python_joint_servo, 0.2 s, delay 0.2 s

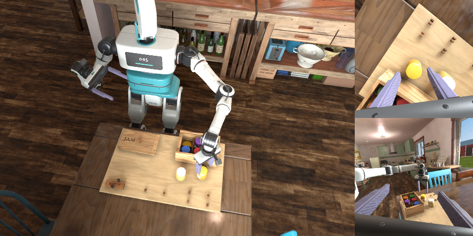R joints 10 24 18 144 -80 77 -6, 336 -89 376, 31 95 -7, 92 -31 -25, 128. L joints 80 47 -76 61 -99 92 57, 570 409 117, 0 0 -100, 71 -71 0, 70. Torso joints 339. Base. Camera 1217 353 1325, -61 -9 -79, -17 98 2
right.servo_j([0.176, 0.425, 0.314, 2.511, -1.394, 1.348, -0.106])
right.gripper.move(0.128)
left.servo_j([1.394, 0.821, -1.332, 1.057, -1.729, 1.603, 1.003])
left.gripper.move(0.070)
torso.move(0.339)
base.move(0.000, 0.000, 0.000)

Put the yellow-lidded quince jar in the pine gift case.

left.servo_j([1.336, 0.811, -1.341, 1.035, -1.740, 1.537, 0.994])
